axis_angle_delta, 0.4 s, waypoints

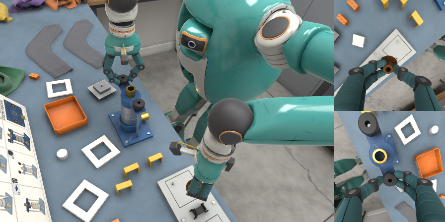R 388 48 172, 0 0 -100, 97 -24 0, 21, tips 0 -20 145, 12 18 146, -12 19 146. L 335 398 122, 0 0 -100, -70 -71 0, 11, tips 0 14 145, 12 -15 146, -12 -14 146. Base. Camera 560 542 629, -38 -55 -75, -88 45 12

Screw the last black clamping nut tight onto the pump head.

right position: 0.0 -0.1 0.1; rotation: 0.00 0.00 -1.00 19.9; gripper: 0.6; thumb: 0.0 2.9 -1.5; index: 0.0 -2.3 -1.0; middle: 0.0 -2.4 -1.0
left position: 0.0 0.0 0.0; gripper: 0.0; thumb: 0.0 -1.4 -0.6; index: 0.0 1.3 -0.5; middle: 0.0 1.1 -0.4
base: 0.0 0.0 0.0
